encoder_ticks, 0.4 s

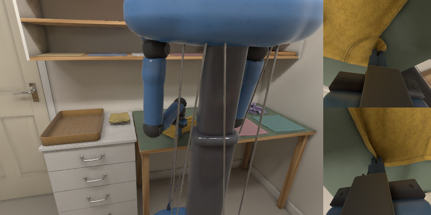R joints -11 2 99 0 -101 -94, 442 -146 14, 0 0 -100, 97 26 0, 3. L joints -34 -9 111 0 -101 -8, 324 48 14, 0 0 -100, -67 -74 0, 5. Torso joints 710. Base. Camera -725 264 620, 93 -9 -36, -9 -100 2
1926,2075,3170,2049,897,975,3,1659,1942,3309,2050,895,1960,5,710,0,0,2048

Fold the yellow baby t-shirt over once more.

1926,2075,3093,2050,975,974,5,1660,1941,3236,2048,968,1958,6,744,0,0,2048
